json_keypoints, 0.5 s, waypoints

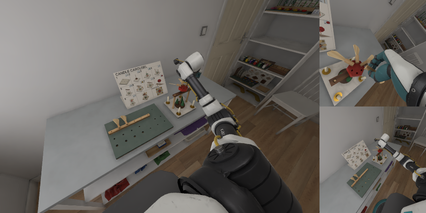R 468 -605 263, 2 -6 -100, 49 -87 6, 7, tips 15 36 123, 23 58 125, 6 57 125, -10 43 56, -22 42 51. Base. Head -36 45. Camera 72 -54 683, 56 -41 -72, -59 -81 1
{"arm": {"points": [465.4, -598.1, 382.7, 461.3, -593.5, 262.1, 474.3, -616.9, 263.8], "thumb": [15.2, 35.9, 123.4], "index": [23.0, 57.9, 124.8], "middle": [6.4, 57.4, 124.9], "ring": [-10.1, 43.1, 56.0], "little": [-21.8, 41.6, 51.0]}, "base": [0.0, 0.0, 0.000], "head": [-0.626, 0.779]}

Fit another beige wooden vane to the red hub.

{"arm": {"points": [464.5, -599.5, 367.1, 461.8, -598.6, 246.7, 470.9, -616.4, 248.1], "thumb": [15.2, 51.8, 117.4], "index": [22.0, 50.9, 122.8], "middle": [5.7, 48.4, 120.9], "ring": [-10.2, 43.4, 55.8], "little": [-21.4, 41.4, 51.5]}, "base": [-0.2, 0.2, 0.000]}
